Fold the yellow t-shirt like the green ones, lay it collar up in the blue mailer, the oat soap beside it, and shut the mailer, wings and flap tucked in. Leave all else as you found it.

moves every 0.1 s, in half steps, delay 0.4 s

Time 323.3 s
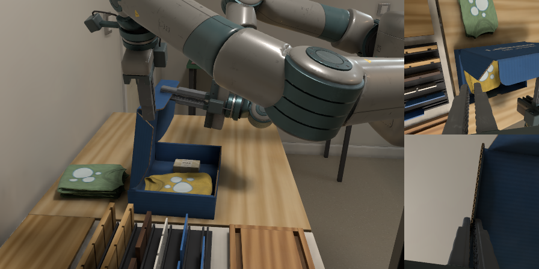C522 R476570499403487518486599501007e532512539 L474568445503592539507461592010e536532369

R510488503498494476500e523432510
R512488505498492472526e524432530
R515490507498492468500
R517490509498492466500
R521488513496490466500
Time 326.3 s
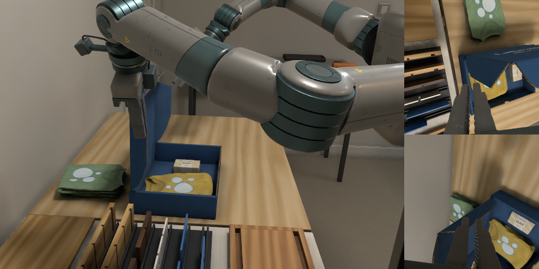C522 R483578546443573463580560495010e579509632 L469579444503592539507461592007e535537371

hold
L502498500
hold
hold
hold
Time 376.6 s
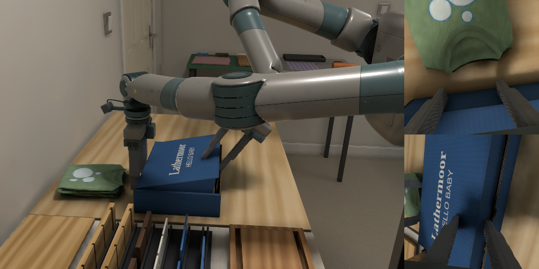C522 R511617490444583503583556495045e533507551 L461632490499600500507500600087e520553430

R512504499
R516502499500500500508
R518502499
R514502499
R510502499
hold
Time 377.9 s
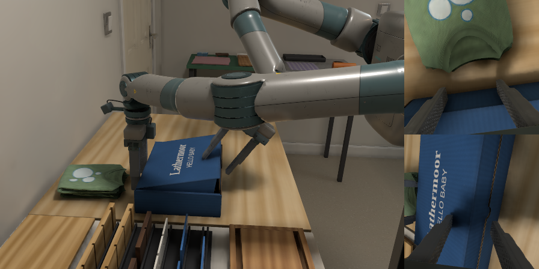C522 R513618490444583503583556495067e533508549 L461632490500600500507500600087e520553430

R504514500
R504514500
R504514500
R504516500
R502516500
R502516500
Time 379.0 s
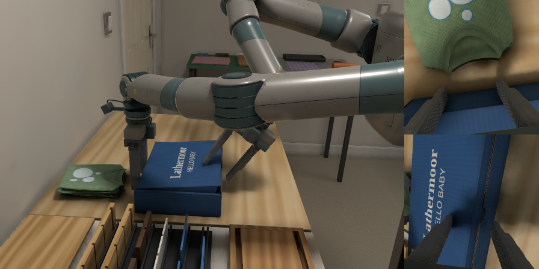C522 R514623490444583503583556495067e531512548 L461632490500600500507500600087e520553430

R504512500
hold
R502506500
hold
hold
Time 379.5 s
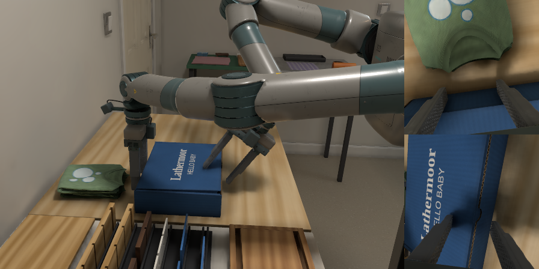C522 R514626490444583503582556495067e531515548 L461632490500600500507500600087e520553430

hold
hold
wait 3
R502500500500498500500
hold
hold
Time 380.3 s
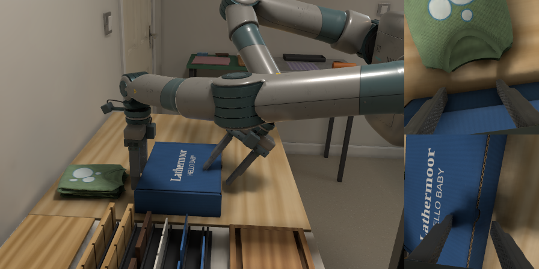C522 R514627490444583503582556495067e531515547 L461632490500600500507500600087e520553430

R504502500
R504504500
hold
R502506500
hold
R502504500
R502504500
R502506500
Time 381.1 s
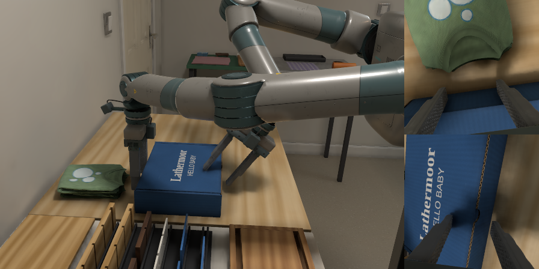C522 R514627490443582503582557495068e530515547 L461632490500600500507500600087e520553430

hold
hold
hold
hold
R504500500 L502496500
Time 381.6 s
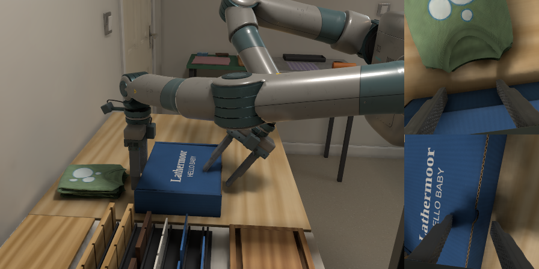C522 R514628490443582503582557495067e530516547 L461632490500600500507500600087e520553430

R506496500 L502494500
R508488499 L500488500
R512478499 L498482500
R512466499 L498476500
R514462501500500500503 L498470500
R515458507e511464509 L500460500
R515456515500500500508 L500452500
R516454531 L502446500e496470506
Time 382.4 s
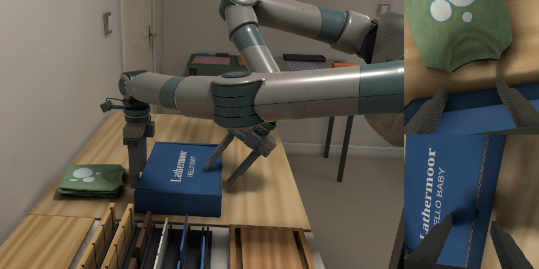C522 R515626489444583503582556495067e531515547 L460631490500600500507500600087e520553430

R515452545500500500509 L502444500e497466508
R516450557 L504444502
R514450563500502500509 L502442502
R516450563 L504444502
R514450563500500500507e533452570 L504442500500500500503
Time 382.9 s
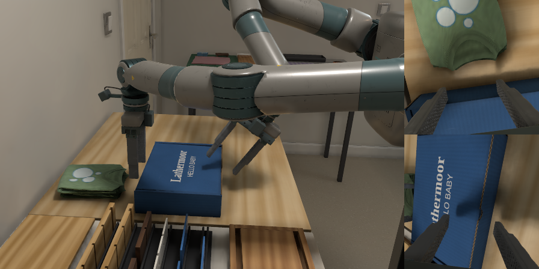C522 R517618492444583503582556495087e533508550 L460622490500600500507500600087e520549430

R514450565 L514442495
R511454571502500500503 L526440492500500500507
R508460582 L539438487
R502468592500502500503e543504627 L547438487500500500507
R499474598500500500500e548526649 L553438484
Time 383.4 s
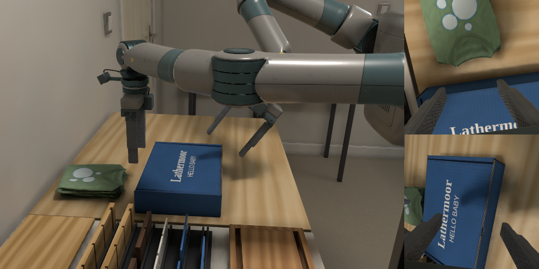C522 R520608505444583502582556495103e537499563 L460611491500600500507500600090e519542429

R497478604500500500503e557542661 L555438486500500498506e505462460
R497478604e567544654 L557440486
R495478605500500500503e578550651 L559442484500500498504
R495476603e588550642 L565448484
R495476605502502500504e596554640 L571456485500500500503
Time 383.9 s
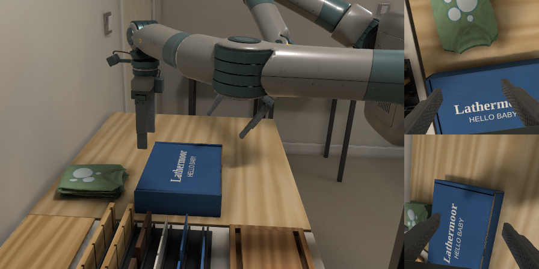C522 R520601522444583502583556495112e546494585 L468599488499600500507500600110e520536421

R497476604 L575462487
R499476604502502502503 L577464487500500498504
R499476602500500502500e613548603 L577462487
R499476602500500500503e617552594 L577462485500500498504
R497476602e618550586 L577464487
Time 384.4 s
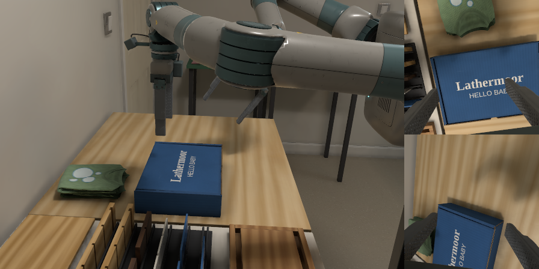C522 R519596544444583502583556495119e562504616 L480589486499600500507500600117e521528412

R495476603e611540567 L577466487
R496478594e600540555 L573466487
R498480582502500502503e585550546 L563470486500500498503
R498484564 L549478489
R499490544 L534484494
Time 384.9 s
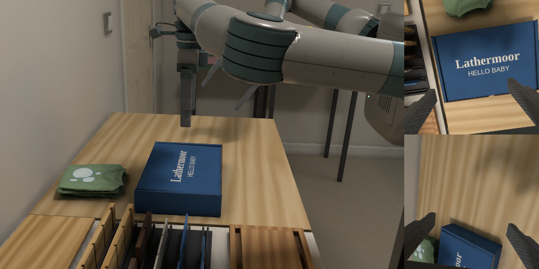C522 R518592565444583502583556495125e586513637 L496581484499600500507500600125e523524404

R500492524 L520490495
R501496508500502500500
hold
hold
hold
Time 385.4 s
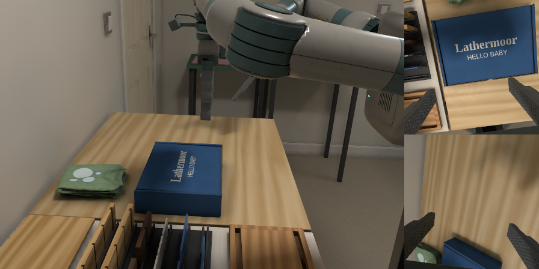C522 R518589580444583503582556496128e603522647 L506577482500600500507501600128e525521400

hold
hold
hold
hold
hold
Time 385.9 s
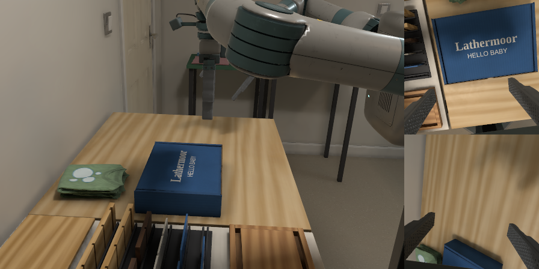C522 R518589581444583503583556495128e604522647 L507576482500600499507501600128e525520400

hold
hold
hold
hold
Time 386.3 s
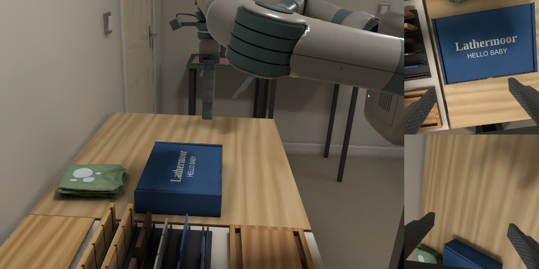C522 R518589581444583503583556495128e604522647 L507576482500600499507501600128e525520400

hold
hold
hold
hold
hold
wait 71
done
